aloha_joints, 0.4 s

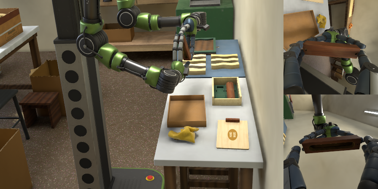R joints 16 -15 88 80 -88 -111, 379 -68 265, 19 85 50, -17 -47 87, 126, tips 0 -85 140, 12 84 141, -12 84 141. L joints -7 -3 96 100 -97 90, 382 -48 277, -19 -84 -50, -18 -47 86, 126, tips 0 77 144, 12 -73 147, -12 -72 146. Torso joints 804. Base. Camera 477 -1714 826, -16 89 -42, 99 14 -7
[-0.130, -0.058, 1.680, 1.747, -1.701, 1.579, 1.00, 0.000, 0.077, 0.144, 0.012, -0.073, 0.147, -0.012, -0.072, 0.146, 0.280, -0.268, 1.533, 1.398, -1.531, -1.935, 1.00, 0.000, -0.085, 0.140, 0.012, 0.084, 0.141, -0.012, 0.084, 0.141, 0.804, 0.000, 0.000, 0.000]

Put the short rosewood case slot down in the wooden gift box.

[-0.106, -0.052, 1.683, 1.737, -1.715, 1.590, 0.93, 0.000, 0.065, 0.149, 0.012, -0.063, 0.150, -0.012, -0.061, 0.149, 0.369, -0.245, 1.475, 1.364, -1.605, -1.990, 1.00, 0.000, -0.087, 0.139, 0.012, 0.086, 0.140, -0.012, 0.086, 0.140, 0.804, 0.000, 0.000, 0.000]
